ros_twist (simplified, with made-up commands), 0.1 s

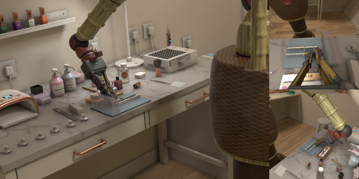R 620 88 36, -66 16 -74, 24 97 0, 11. Camera -446 1439 676, 54 -77 -34, -83 -55 -7

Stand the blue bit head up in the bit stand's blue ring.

twist: {linear: {x: 0.000, y: 0.000, z: 0.000}, angular: {x: 0.00, y: 0.00, z: 0.00}}
gripper: {position: 0.008}
